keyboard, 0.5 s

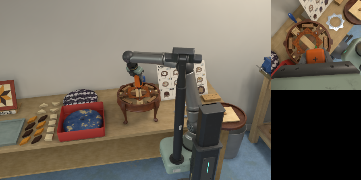R -13 862 1511, 27 90 33, 78 0 -62, 42. Base. Camera 1224, -2 53 85, 100 5 0

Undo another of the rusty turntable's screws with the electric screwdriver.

> r1 x10
